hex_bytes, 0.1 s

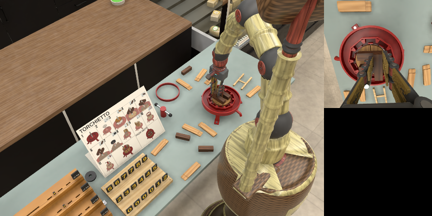R 239 1277 1193, 0 100 0, -70 0 71, 23. Base. Camera 1415, -4 76 65, 100 5 0

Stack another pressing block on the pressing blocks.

8037FE808800800800B69800800800
